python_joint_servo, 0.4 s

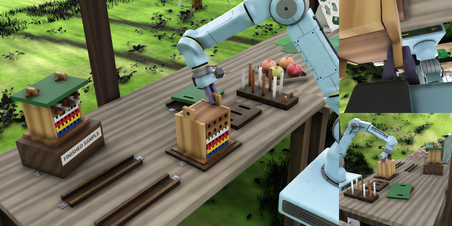R joints -8 28 13 93 -28 99 -10, 477 158 166, -41 0 -91, 0 -100 0, 12. Torso joints 472. Base. Camera -293 1087 771, 64 -61 -47, -71 -70 -8
arm.servo_j([-0.146, 0.494, 0.231, 1.625, -0.482, 1.721, -0.169])
arm.gripper.move(0.012)
torso.move(0.472)
base.move(0.000, 0.000, 0.000)

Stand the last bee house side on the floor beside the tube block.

arm.servo_j([-0.141, 0.493, 0.232, 1.626, -0.480, 1.729, -0.178])
arm.gripper.move(0.023)
